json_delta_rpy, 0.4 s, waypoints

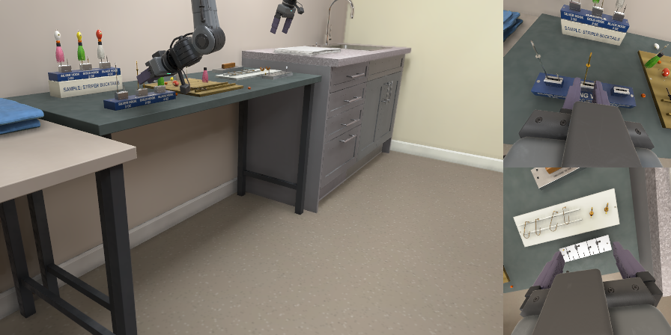R 256 -451 1043, 34 0 -94, 0 -100 0, 94. L 144 482 906, 89 5 -46, 5 -100 0, 26. Base. Camera -908 1319 1099, 56 -75 -35, -80 -60 3

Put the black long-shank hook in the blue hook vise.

{"right": {"position": {"x": -0.2, "y": 0.2, "z": 0.0}}, "left": {"position": {"x": -4.0, "y": -43.4, "z": 12.4}, "rotation": {"roll": 0.0, "pitch": 14.8, "yaw": -0.2}, "grip": 0.69}, "base": {"forward": 0.0, "left": 0.1, "turn_left": 0.0}}
